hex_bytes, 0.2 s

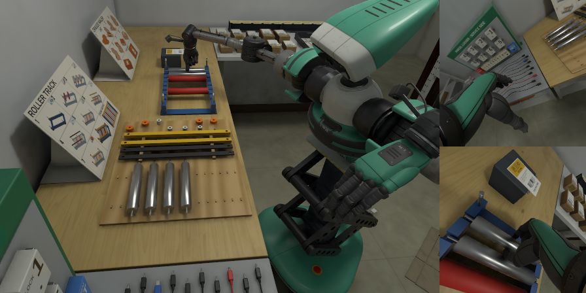R -138 665 1479, 5 97 -25, -8 25 97, 13, tips 21 29 124, 14 70 126, 6 45 63, -10 43 56, -22 42 51. L 274 408 371, 0 100 0, 96 0 28, 96, tips 15 12 123, 21 -106 124, 4 -106 125, -13 -107 122, -28 -104 102. Base. Camera 710, 3 62 78, 100 -4 0

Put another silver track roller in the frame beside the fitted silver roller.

800800800800800800D577FF7EB80180281A803800800800800800800800800800800800800800800800000800800800800800800800800800800800800800800800800800800
